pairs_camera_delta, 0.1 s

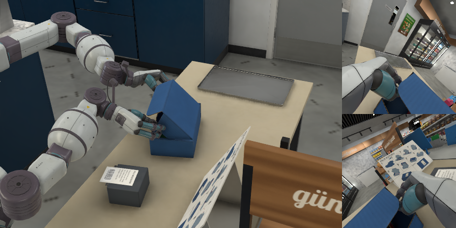R -46 48 1608, 85 22 48, 31 53 -79, 2, tips 20 46 154, 30 70 155, 6 66 154. L -2 -83 1801, 73 66 -16, -59 49 -64, 2, tips 20 -46 154, 30 -70 157, 6 -66 154. Base. Camera 1084, -4 -82 -57

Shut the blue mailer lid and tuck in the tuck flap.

R: position x=+0 y=+8 z=+8 rotation rx=-0.1 ry=-0.8 rz=+0.1 grip=-2 thumb thumb_x=+1 thumb_y=+9 thumb_z=-2 index index_x=-1 index_y=-9 index_z=-3 middle middle_x=+0 middle_y=+0 middle_z=+1 | L: position x=+0 y=+10 z=+7 rotation rx=-0.3 ry=+0.2 rz=+0.7 grip=-2 thumb thumb_x=+1 thumb_y=-9 thumb_z=-2 index index_x=-1 index_y=+12 index_z=-4 middle middle_x=+0 middle_y=+1 middle_z=+0 | base forward=+0 left=+0 turn_left=+0.0
